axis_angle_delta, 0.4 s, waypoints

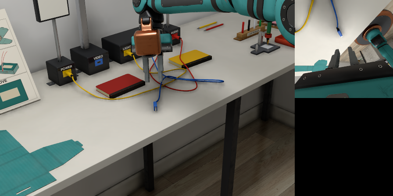R 666 16 103, -40 27 -88, -68 -73 8, 27. Camera -158 626 600, 72 -51 -48, -59 -80 -3

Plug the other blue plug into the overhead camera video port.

position: 2.0 -2.0 -1.4; rotation: -0.46 0.34 0.82 11.3
